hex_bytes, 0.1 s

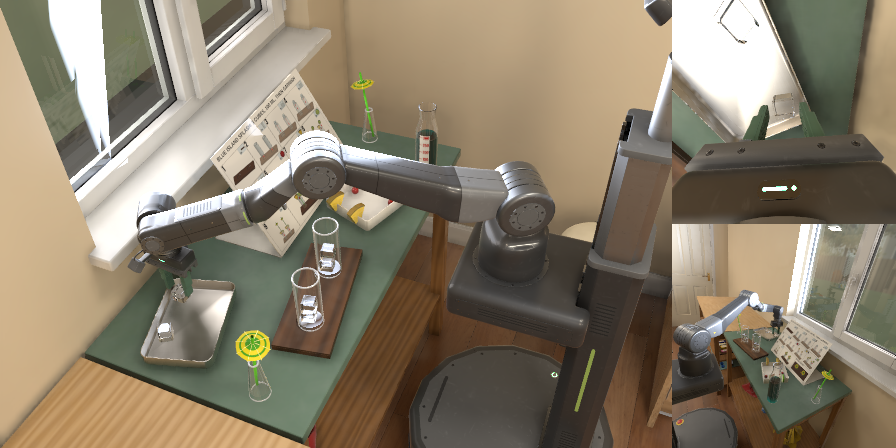R -432 1177 1111, 0 100 0, -87 0 49, 43. Base. Camera 1220, -4 67 74, 100 6 0

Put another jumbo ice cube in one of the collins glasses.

80B800802800800800A24800800800
